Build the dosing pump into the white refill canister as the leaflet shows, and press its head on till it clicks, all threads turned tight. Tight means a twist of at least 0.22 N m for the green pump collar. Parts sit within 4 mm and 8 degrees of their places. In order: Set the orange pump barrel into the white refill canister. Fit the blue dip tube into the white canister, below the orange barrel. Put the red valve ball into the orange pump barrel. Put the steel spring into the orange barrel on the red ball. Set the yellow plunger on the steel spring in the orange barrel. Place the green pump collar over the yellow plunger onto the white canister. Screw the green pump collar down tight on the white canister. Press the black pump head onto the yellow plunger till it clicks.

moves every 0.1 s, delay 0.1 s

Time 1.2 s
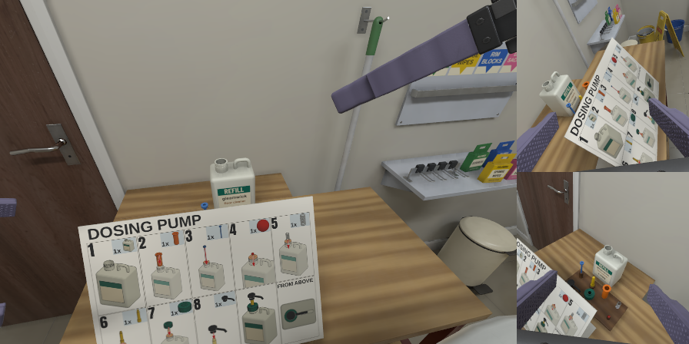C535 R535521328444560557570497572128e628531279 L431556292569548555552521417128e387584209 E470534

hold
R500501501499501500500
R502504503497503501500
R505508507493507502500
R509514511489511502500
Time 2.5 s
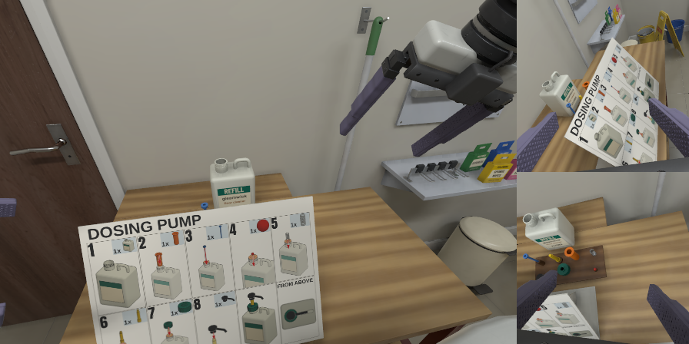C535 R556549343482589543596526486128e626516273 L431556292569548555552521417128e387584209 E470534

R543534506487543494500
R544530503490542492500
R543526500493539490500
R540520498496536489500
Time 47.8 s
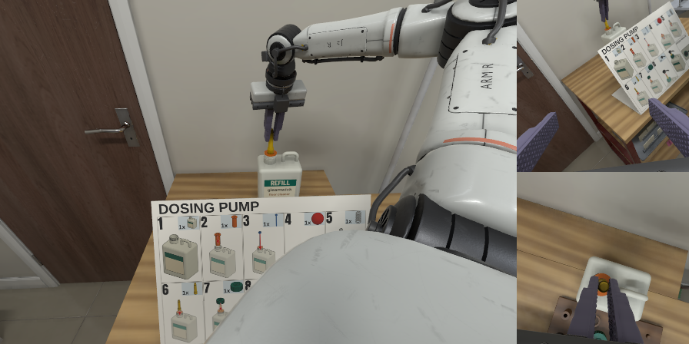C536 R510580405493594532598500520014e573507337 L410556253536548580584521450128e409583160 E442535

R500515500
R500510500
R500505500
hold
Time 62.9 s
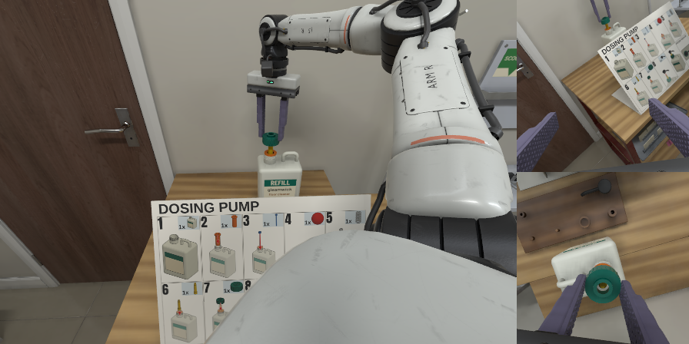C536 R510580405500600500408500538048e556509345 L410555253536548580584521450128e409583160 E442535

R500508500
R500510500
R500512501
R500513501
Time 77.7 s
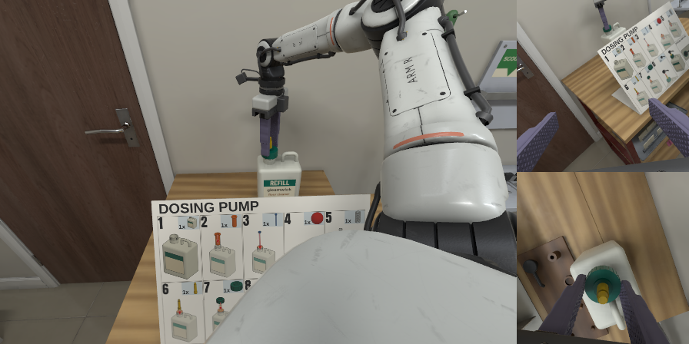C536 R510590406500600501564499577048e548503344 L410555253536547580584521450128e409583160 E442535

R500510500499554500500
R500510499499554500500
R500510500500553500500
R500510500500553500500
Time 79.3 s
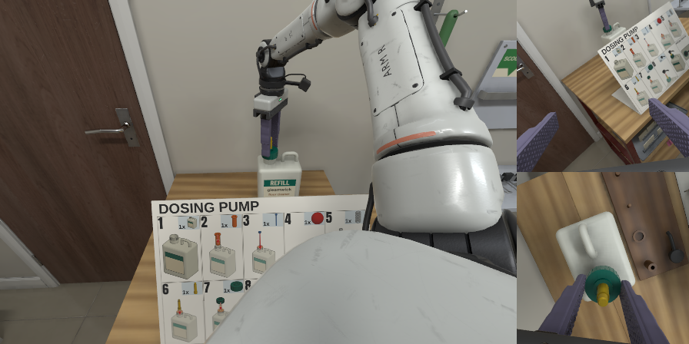C536 R510590405500600501453500412048e538497341 L410555253536548580584521450128e409583160 E442535

hold
R500500499
hold
hold
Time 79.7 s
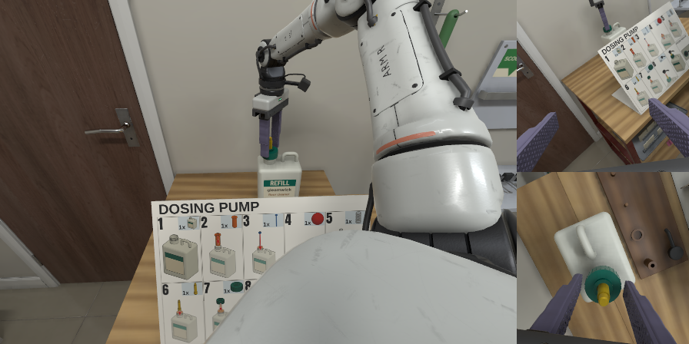C536 R510590405500600500451500413058e538497341 L410556253536548580584521450128e409583159 E442535

hold
R500499500500477500500
R500499500500454500500
R499499501500446501500
R500500501500445500500
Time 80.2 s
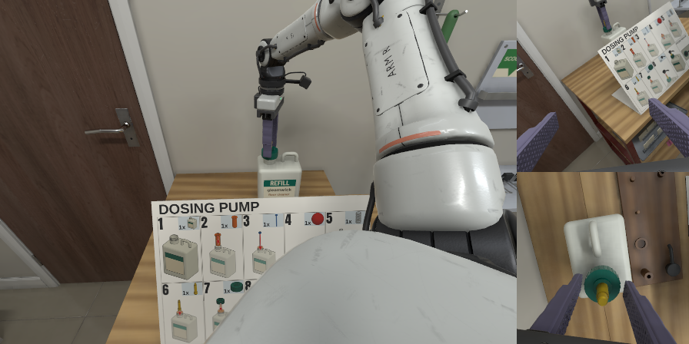C536 R510590405500600500493500400058e542499342 L410556253536548580584521450128e409583159 E442535

R500500500501445500500
R500499499500446500500
R500499500500446500500
R500500501500446501500
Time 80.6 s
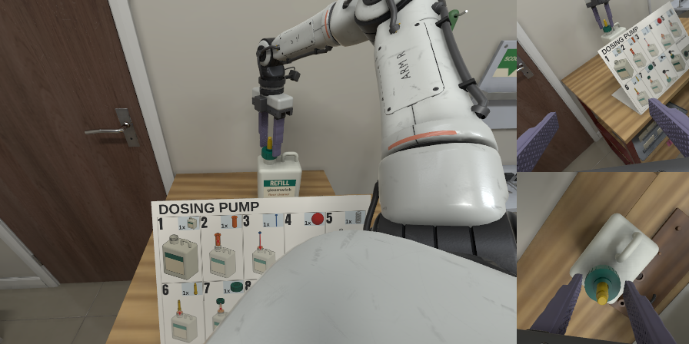C536 R510590405500600500569500427058e548503343 L410556253536548580584521450128e409583160 E442535

R500501500500446501500
R500500500500445500500
R500500500500445500500
R500501500500446500500
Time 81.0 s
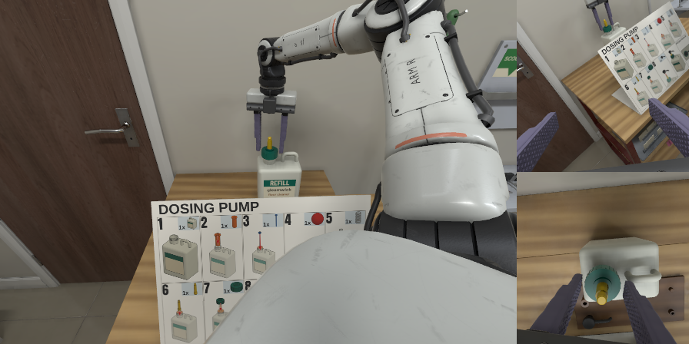C536 R510590405500600500600500501058e552507345 L410556253536548580584521450128e409583159 E442535

R500501500500446500500
R500500500500446500500
R500500500500446501500
R500500500500445501500
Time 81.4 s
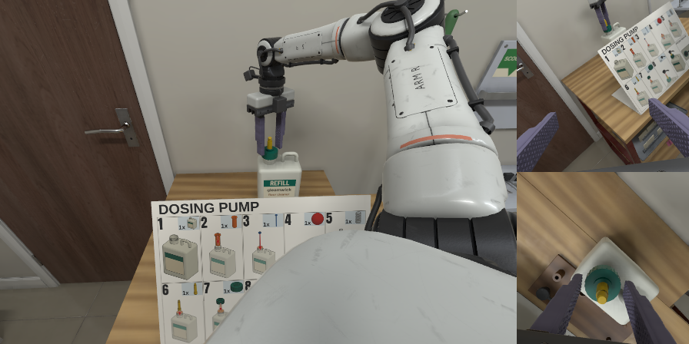C536 R510590405500600500574500567058e554510346 L410556253536548580584521450128e409583159 E442535

R500500500500445500500
R500500500500446500500
R500500500500446500500
R500500500500445500500
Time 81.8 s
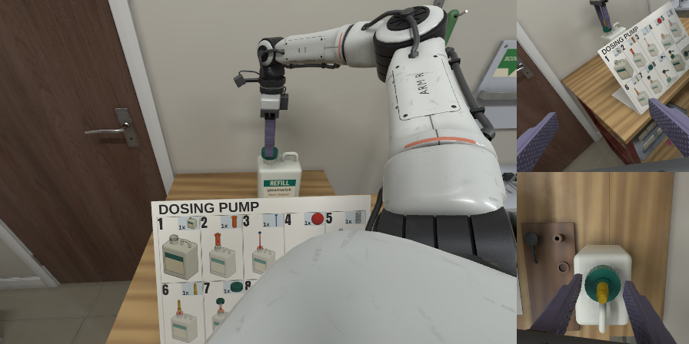C536 R510590405500600500491500600058e557514347 L410556253536548580584521450128e409583159 E442535

R500501500500445500500
R500501500500446500500
R500500500500446500500
R500500500500447500500
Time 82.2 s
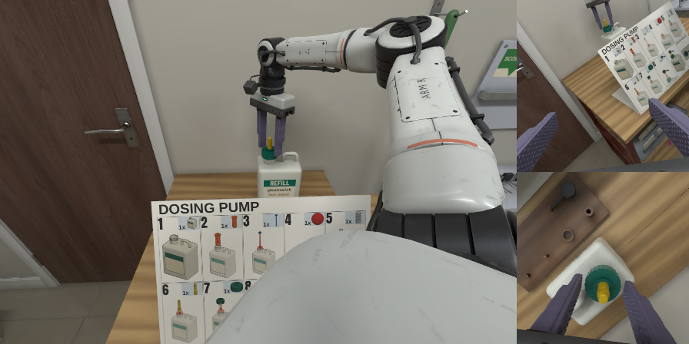C536 R510590405500600500421500561058e558516347 L410556253536548580584521450128e409583159 E442535

R500501500500454500500
R500501500500463500500e502506501
R500501500500473500500
R500501500500483500500
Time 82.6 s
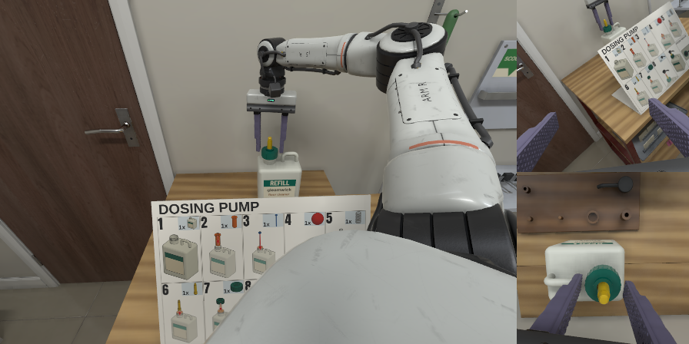C536 R510590405500600500400500501058e558518348 L410556253536548580584521450128e409583160 E442535

R500501500500492500500
hold
hold
R500500500500500500486
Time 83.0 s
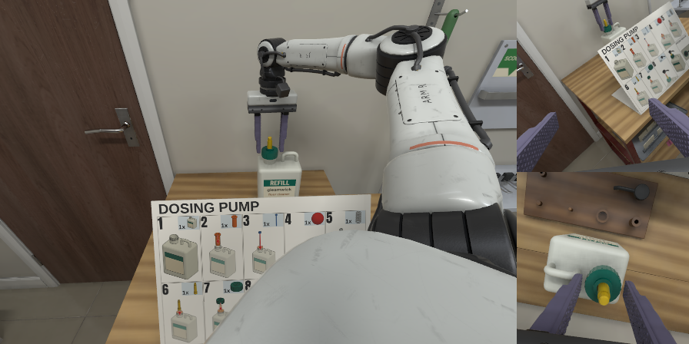C536 R510590405500600500400500490058e558518348 L410555253536548580584521450128e409583160 E442535

hold
hold
hold
hold
hold
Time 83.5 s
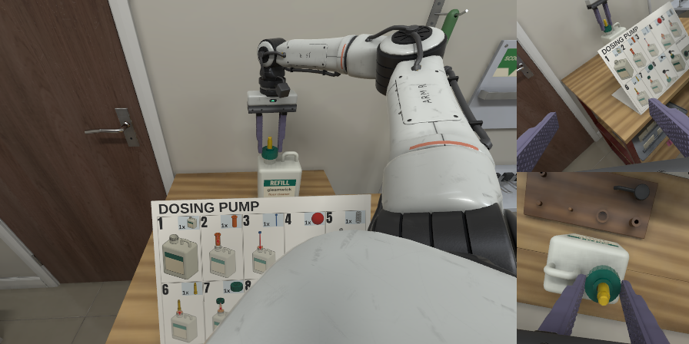C536 R510590405500600500401500490048e558518348 L410555253536548580584521450128e409583160 E442535

R500500500500500500494
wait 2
R500504500
R500507500500504500500
R500508500500523500500
R500508500499543500500
R500509500499552500500
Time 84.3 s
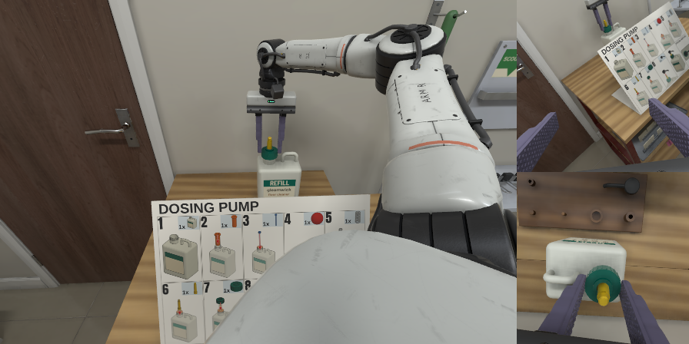C536 R509590406500600501401500513048e558518348 L410556253536547580584521450128e409583160 E442535

R500509500499555500500
R500509500499555500500e500501500
R500509500499555500500e500501500
R500510500499555500500
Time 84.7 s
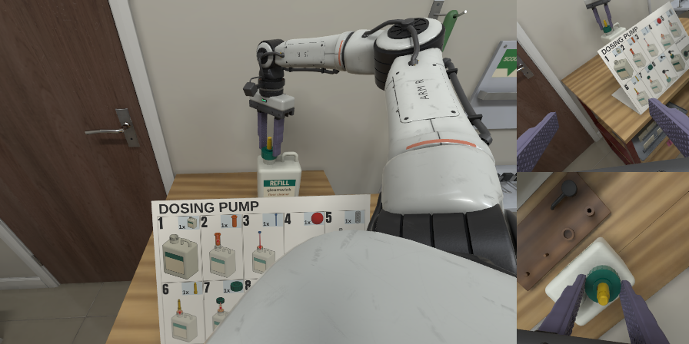C536 R509591406500600500450500586048e556516348 L410556253536547580584521450128e409583160 E442535

R500510500500555500500
R501510500500554500500
R501510500499554501500
R500510500499555501500
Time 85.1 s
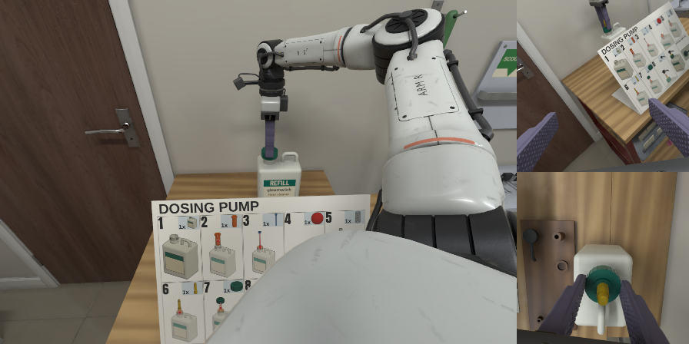C536 R510591406500600501518499598048e556514347 L410556253536547580584521450128e409583160 E442535

R500510500499555500500
R500510500499555500500
R500510500499555500500
R500510500499555500500
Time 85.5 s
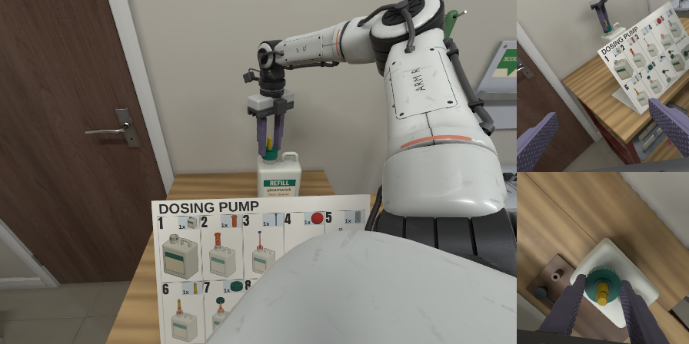C536 R510591406500600501589500545048e553509346 L410556253536547580584521450128e409583160 E442535

R500510500499555500500
R500510500499554500500
R500510500499554500500
R500510500499555500500
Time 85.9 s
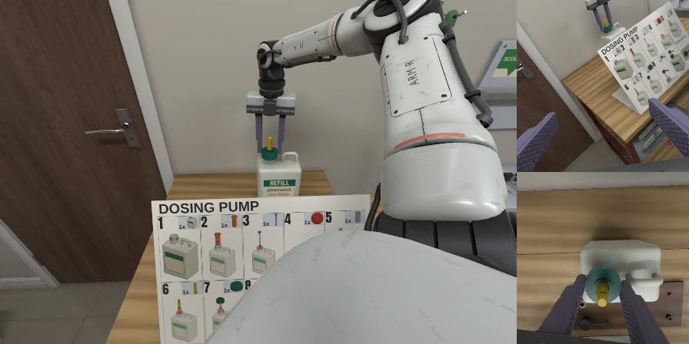C536 R510591406500600501597500476048e551506345 L410556253536547580584521450128e409583160 E442535

R500509500499555500500
R500509500499555500500
R500509500499555500500
R500509500499555500500
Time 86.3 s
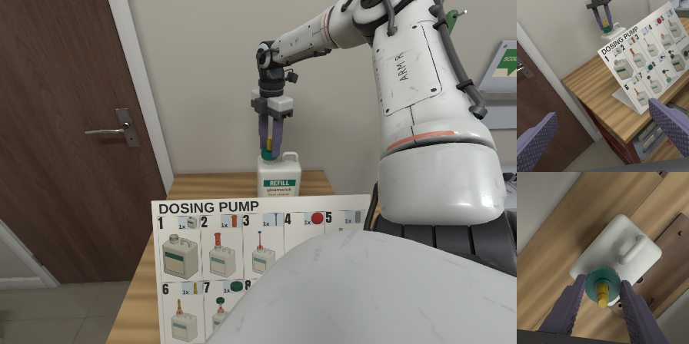C536 R510591406500600500540500408048e544501343 L410556253536548580584521450128e409583160 E442535

R500508500500555500500e490495498
R500508500500555500500
R500507500499551500500
R500504500499532500500
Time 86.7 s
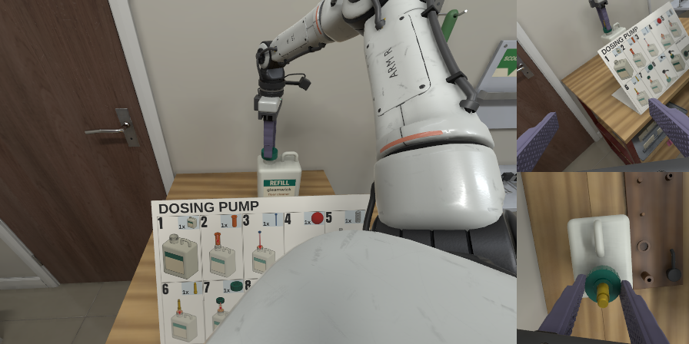C536 R510591406500600500470500404048e541499342 L410555253536548580584521450128e409583160 E442535

R500501500500512500510
R500500500
hold
hold
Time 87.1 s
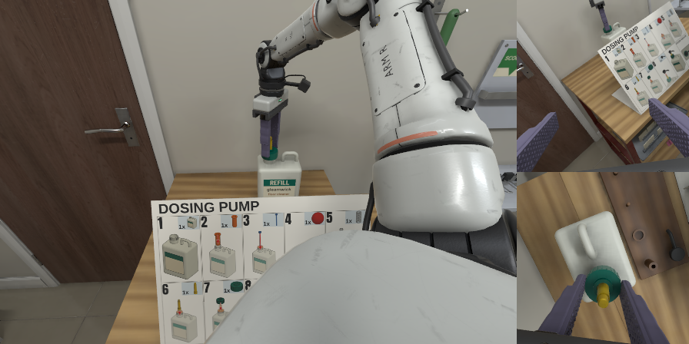C536 R510591405500600500453500412055e539497341 L410555253536548580584521450128e409583160 E442535

hold
hold
R500500500499477500500
R500499500500454500500
R501499500500446500500
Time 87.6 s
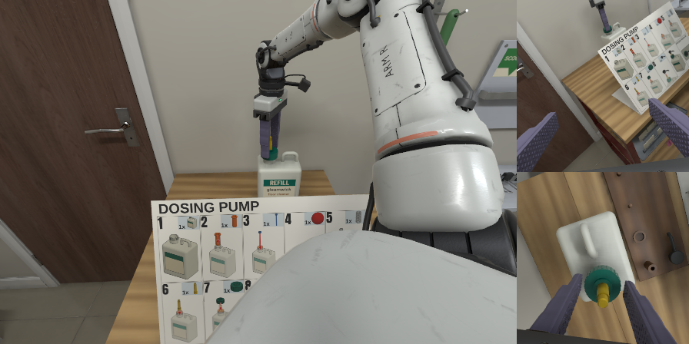C536 R510591405500600500475500403058e542499342 L410555253536548580584521450128e409583160 E442535

R500499500500446500500
R500499500500446500500
R500499500500446500500
R500500500500446500500
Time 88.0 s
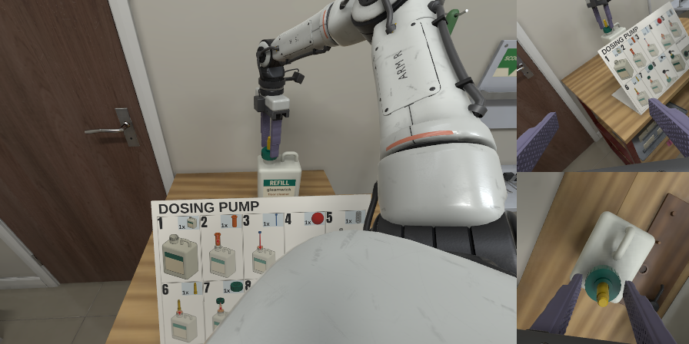C536 R510590405500600500554500416058e547502343 L410555253536548580584521450128e409583160 E442535

R500500500500445500500
R500501500500445501500
R500501500500446501500
R500500500500446500500
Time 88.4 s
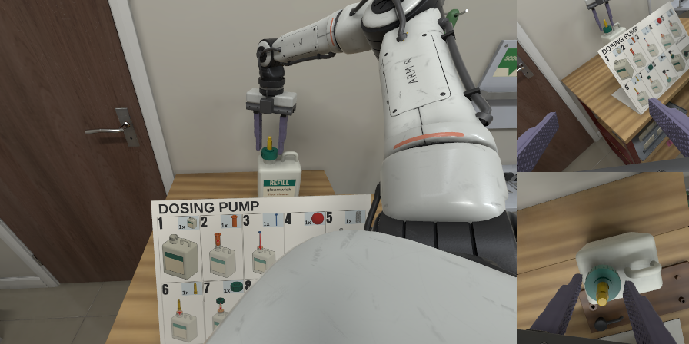C536 R510590405500600500596500472058e550506345 L410555253536548580584521450128e409583160 E442535

R500500500500446500500
R500500500500446500500
R500500500500446500500
R500500500500445500500
